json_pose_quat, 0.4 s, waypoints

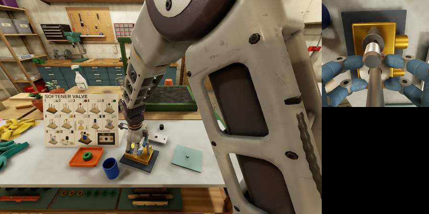R 661 298 70, 1 0 -100, 95 -33 1, 25, tips 18 -22 130, 18 20 131, -18 19 130, -18 -20 131. Camera 288 190 551, 84 0 -54, 0 -100 0
{"arm": {"position": [0.661, 0.298, 0.070], "rotation": [0.001, 0.814, 0.581, 0.004], "gripper": 0.025, "thumb": [0.018, -0.022, 0.130], "index": [0.018, 0.020, 0.131], "middle": [-0.018, 0.019, 0.130], "ring": [-0.018, -0.020, 0.131]}}

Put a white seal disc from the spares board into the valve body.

{"arm": {"position": [0.661, 0.298, 0.069], "gripper": 0.027, "thumb": [0.018, -0.023, 0.130], "index": [0.018, 0.021, 0.131], "middle": [-0.018, 0.020, 0.130], "ring": [-0.018, -0.021, 0.131]}}
